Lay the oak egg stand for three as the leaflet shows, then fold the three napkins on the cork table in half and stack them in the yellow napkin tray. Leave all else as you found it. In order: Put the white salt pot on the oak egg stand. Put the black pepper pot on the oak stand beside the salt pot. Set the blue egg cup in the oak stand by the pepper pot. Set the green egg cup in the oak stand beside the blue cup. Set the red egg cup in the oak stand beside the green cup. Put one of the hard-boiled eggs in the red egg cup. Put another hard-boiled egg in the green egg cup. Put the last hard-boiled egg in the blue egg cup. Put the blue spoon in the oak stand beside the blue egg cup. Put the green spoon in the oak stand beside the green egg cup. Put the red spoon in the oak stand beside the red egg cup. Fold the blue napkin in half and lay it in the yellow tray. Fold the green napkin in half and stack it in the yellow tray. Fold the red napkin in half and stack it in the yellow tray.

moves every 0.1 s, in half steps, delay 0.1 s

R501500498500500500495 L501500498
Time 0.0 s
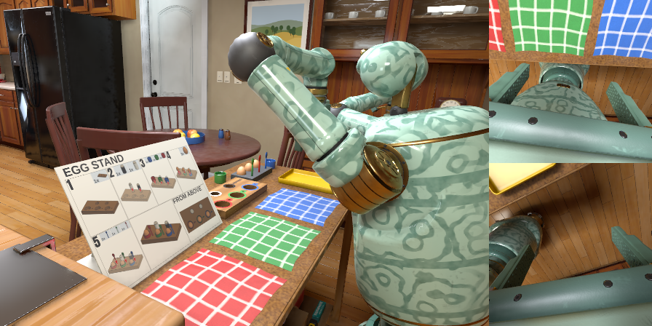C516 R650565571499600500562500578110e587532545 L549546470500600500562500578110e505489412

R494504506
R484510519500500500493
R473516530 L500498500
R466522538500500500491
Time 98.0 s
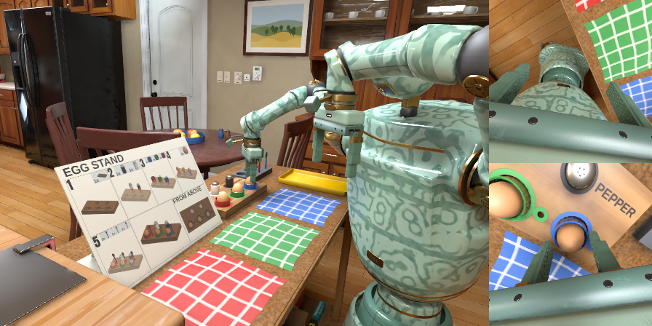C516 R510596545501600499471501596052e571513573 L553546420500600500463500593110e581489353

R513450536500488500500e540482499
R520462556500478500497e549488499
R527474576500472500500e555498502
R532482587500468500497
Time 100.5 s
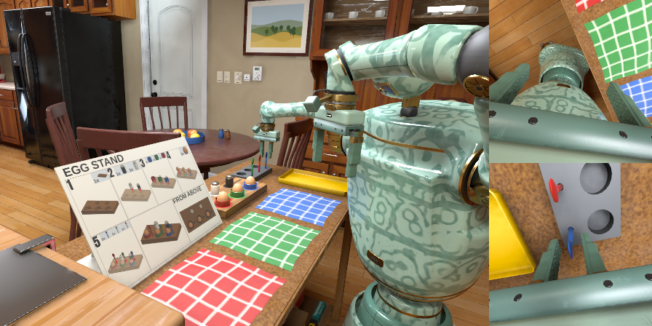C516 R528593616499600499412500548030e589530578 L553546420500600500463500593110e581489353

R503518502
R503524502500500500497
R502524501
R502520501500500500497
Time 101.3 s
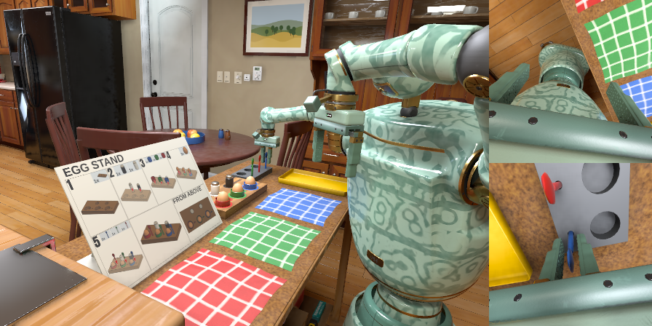C516 R529600617500600499412500548020e588533578 L553546420500600500463500593110e581489353

hold
R502500501500500500497
R502500501500500500497
R500500500500500500497
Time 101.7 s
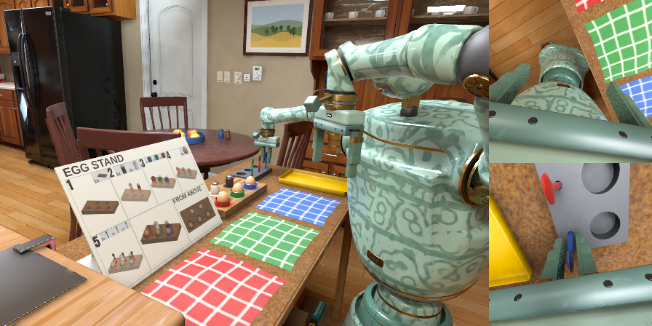C516 R529600617500600499412500548017e588533578 L553546420500600500463500593110e581489353

hold
R501498498500500500497
hold
R502498501500500500497
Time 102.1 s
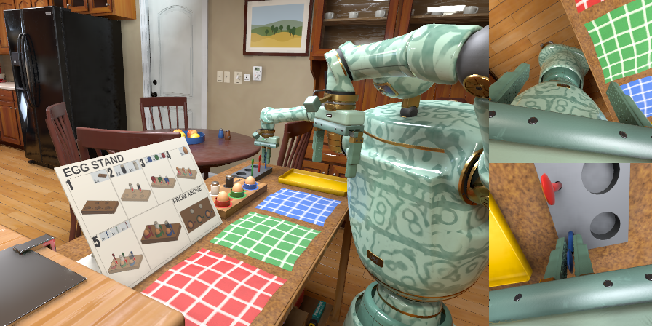C516 R529600617500600499412500548011e588533578 L553546420500600500463500593110e581489353

hold
R500500500500500500497
hold
hold
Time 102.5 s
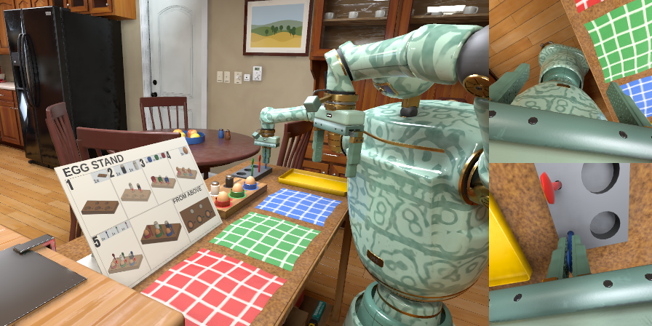C516 R529600617500600499412500548007e588533578 L553546420500600500463500593110e581489353

hold
R501486498
R500472500
R502456501
R503448499
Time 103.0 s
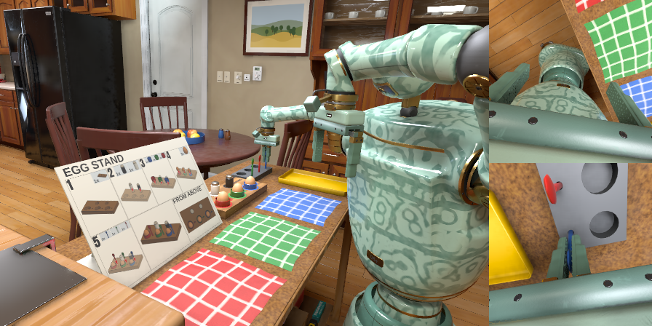C516 R528597617500600499412500548007e589531578 L553546420500600500463500593110e581489353

R503440495
R505440484
R511454458e534476490
R517476429e547478488
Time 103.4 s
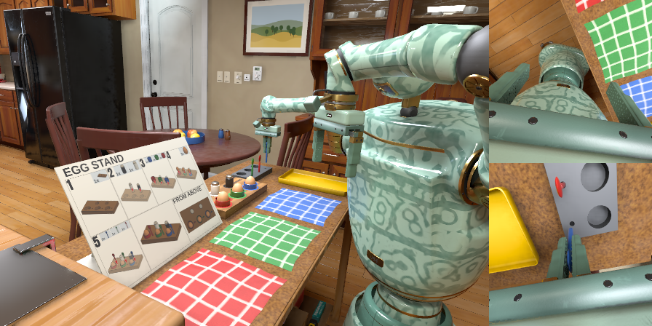C516 R529586615500600500412500548007e590526577 L553546420500600500463500593110e581489353

R513490412e545478487
R504498404e532478489
R487500404e512480491
R473500405e493482496
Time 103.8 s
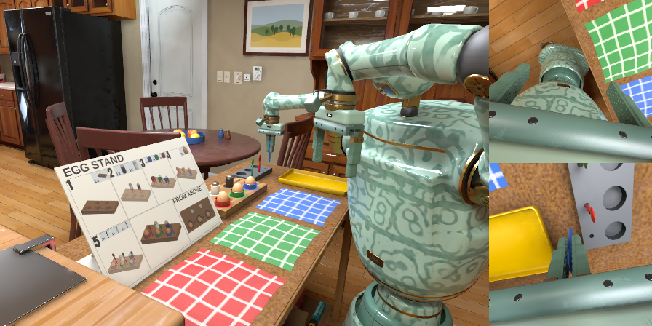C516 R531583596500600500412500548007e600520574 L553546420500600500463500593110e581489353

R465500407e481486500
R464500408
R463500410
R463500410
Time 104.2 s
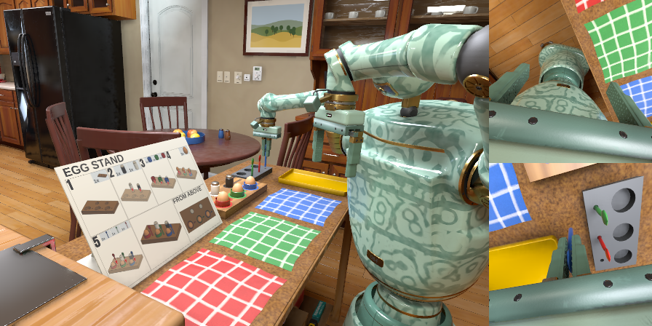C516 R525583580501600500412500548007e596518574 L553546420500600500463500593110e581489353

R464500416
R469502423499500502500
R475510436
R480520451e471514506
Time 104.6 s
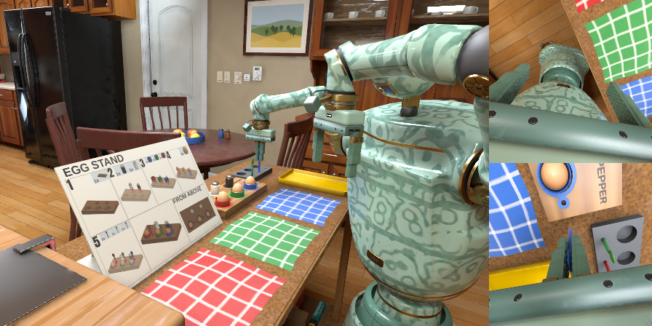C516 R518583562501600500412501548007e588515574 L553546420500600500463500593110e581489353

R487530471
R496534488
R499530497
R501520498
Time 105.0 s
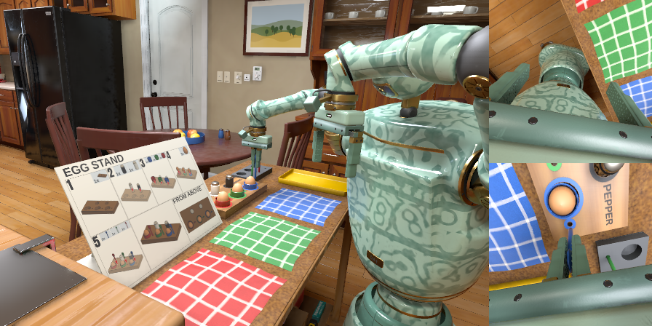C516 R515589555501600500412501548007e583518575 L552546420500600500463500593110e581490353

R500510500
hold
hold
hold
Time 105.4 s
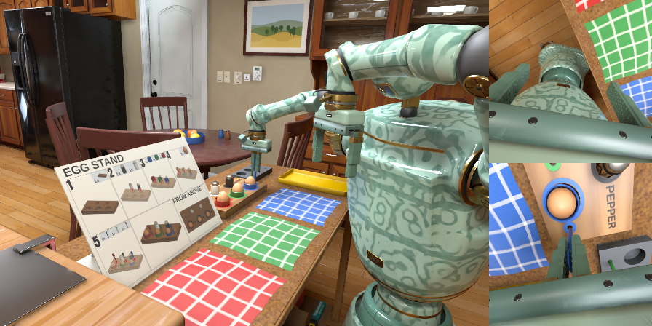C516 R515592555500600499412501548007e582519575 L553546420500600500463500593110e581489353

R503502499
R504508500
R504512500
R502514501
R500514500
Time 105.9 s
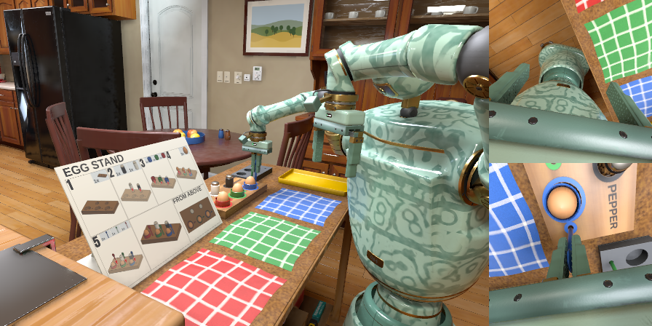C516 R516593555500600499412501548007e583519576 L553546420500600500463500593110e581490353

R500514500
R500514500
R500514500
R503516499
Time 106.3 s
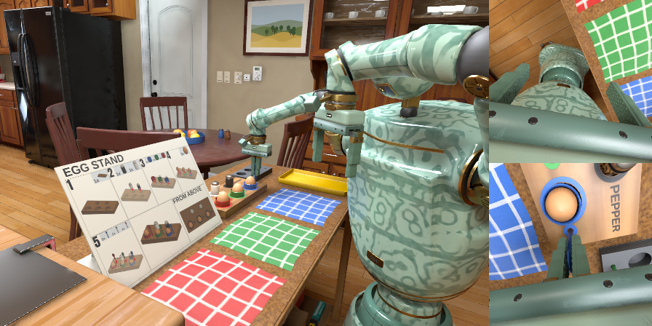C516 R515596555500600499412501548007e582520576 L553546420500600500463500593110e581490353

R503514499
R502508501
R500502500
R500502500500498500500
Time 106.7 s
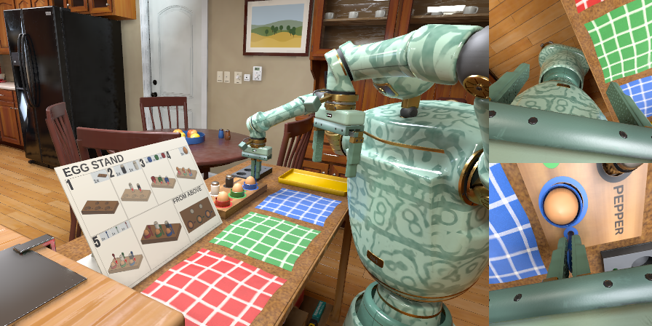C516 R516599555500600499412501548007e581521576 L553546420500600500463500593110e581489353

hold
hold
R500502500500500500521
hold
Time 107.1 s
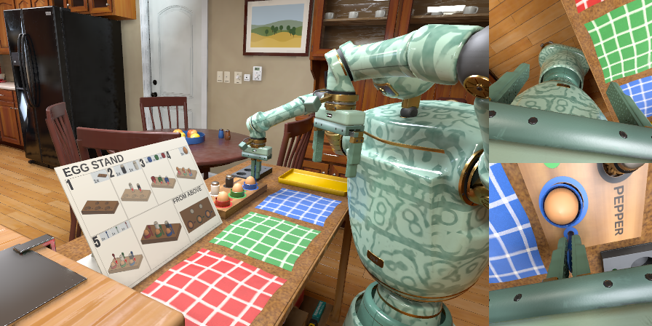C516 R515599555500600499412501547006e581521576 L553546420500600500463500593110e581490353

hold
hold
hold
hold
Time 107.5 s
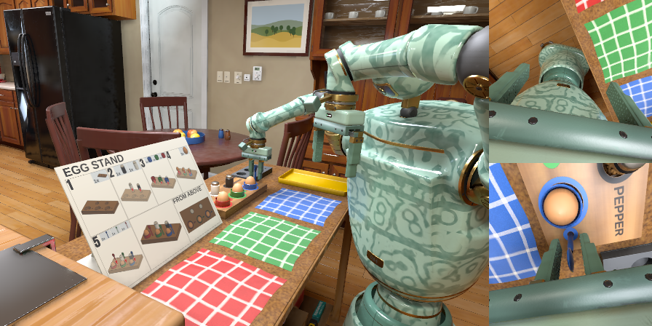C516 R515599555500600499412501547027e581521576 L553546420500600500463500593110e581489353

R502482501e509500501
R502464501e512498500
R502448501
R500442500
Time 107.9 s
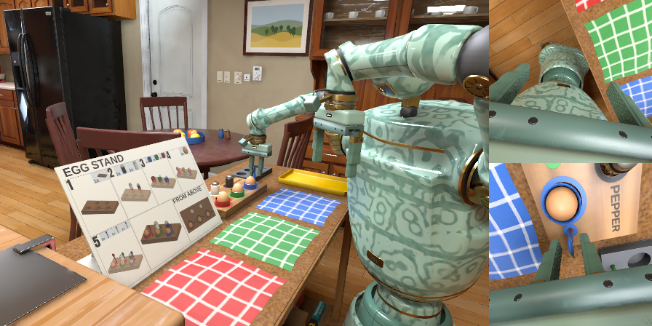C516 R516594555500600499412501547027e582521576 L553546420500600500463500593110e581489353

R500434504
R500432516500502500500
R497452545
R494478576e511506502
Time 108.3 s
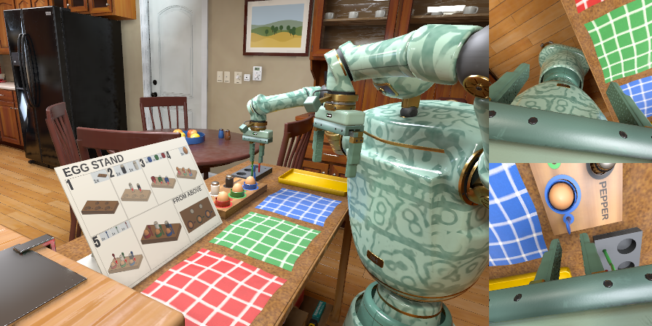C516 R515581558500600500412500548027e585516575 L553546420500600500463500593110e581489353

R491496593e506518506
R491502593
R493506586
R493512578
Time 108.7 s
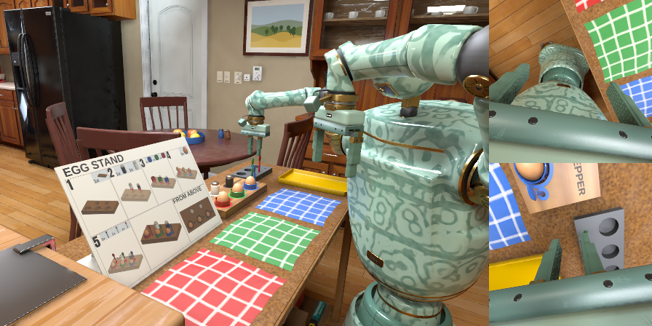C516 R513580576500600499412501548027e586518575 L553546420500600500463500593110e581489353

R496528554502498501500
R497544528
R498548511
R501542503
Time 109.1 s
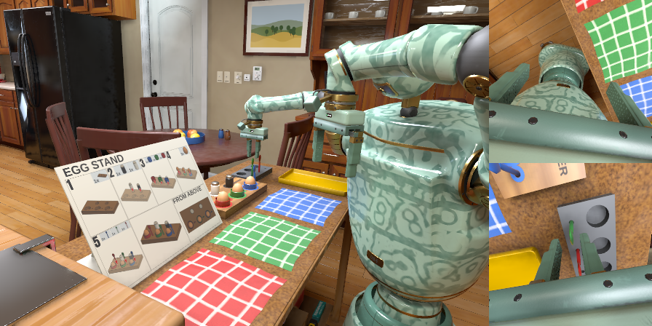C516 R512587586500600499412500547027e584521576 L553546420500600500463500593110e581489353

R501532498
R500522500e498514503
R502512501
R502504501
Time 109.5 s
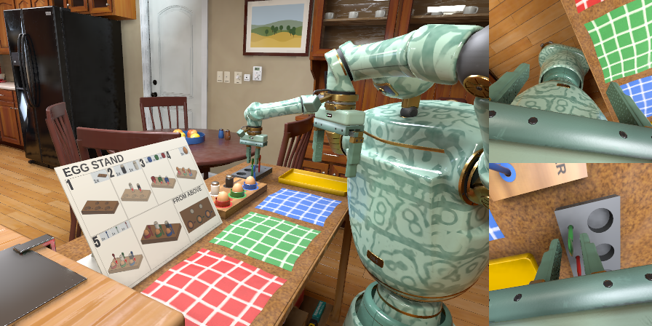C516 R512593586500600499412500547027e583524577 L553546420500600500463500593110e581489353

hold
hold
R500508500500500500497
R500518500500500500497
R501524498500500500496
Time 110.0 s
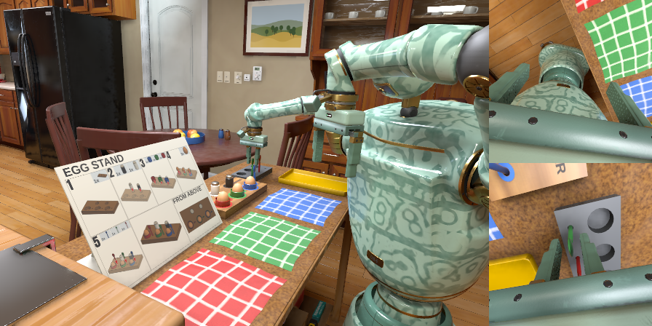C516 R512594586500600499412500547026e583525577 L553546420500600500463500593110e581489353

R503524499
R502522501
R500518500
hold
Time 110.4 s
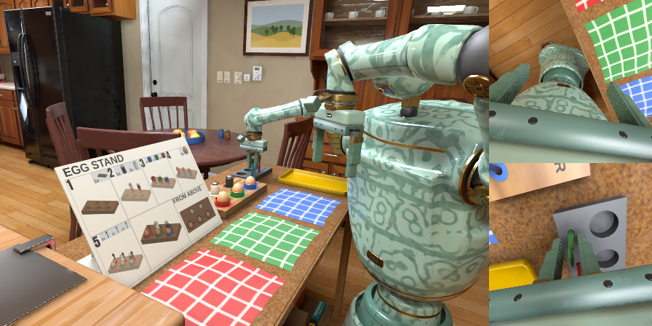C516 R512599586500600499412500547022e582526577 L553546420500600500463500593110e581489353

hold
R502498501500500500497
hold
hold
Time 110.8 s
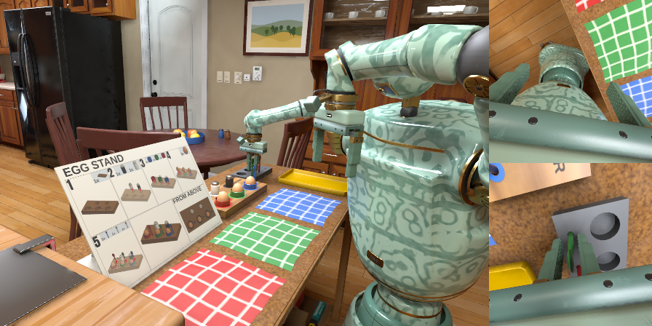C516 R512600586500600499412500547019e582526577 L553546420500600500463500593110e581489353

hold
hold
R501500498500500500497
hold
R500500500500500500497
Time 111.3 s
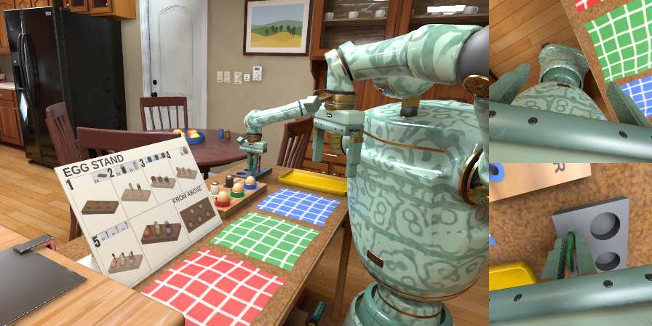C516 R512600586500600499412500547016e582526577 L553546420500600500463500593110e581489353

hold
R502498501500500500497
hold
R503498499500500500497
